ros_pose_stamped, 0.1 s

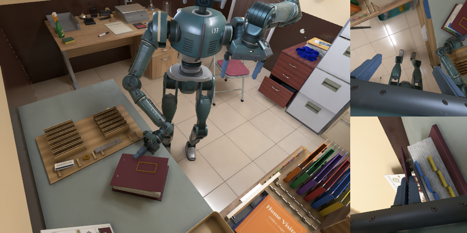R 598 -303 81, 74 -67 -12, 1 19 -98, 4. L 492 86 489, 0 0 -100, 0 -100 0, 110. Base. Camera 1090 -203 889, -68 8 -73, 4 100 8
right_pose: {position: {x: 0.5984, y: -0.3032, z: 0.0809}, orientation: {x: -0.255, y: 0.704, z: -0.585, w: 0.312}}
right_gripper: {position: 0.0035}
left_pose: {position: {x: 0.4917, y: 0.0864, z: 0.4894}, orientation: {x: 1.000, y: 0.000, z: 0.000, w: 0.000}}
left_gripper: {position: 0.1100}
base: {forward: 0.0000, left: 0.0000, turn_left: 0.000}

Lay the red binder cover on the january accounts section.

right_pose: {position: {x: 0.5978, y: -0.3030, z: 0.0756}, orientation: {x: -0.253, y: 0.704, z: -0.585, w: 0.313}}
right_gripper: {position: 0.0000}
left_pose: {position: {x: 0.4917, y: 0.0864, z: 0.4891}, orientation: {x: 1.000, y: 0.000, z: 0.000, w: 0.000}}
base: {forward: 0.0001, left: 0.0001, turn_left: 0.000}
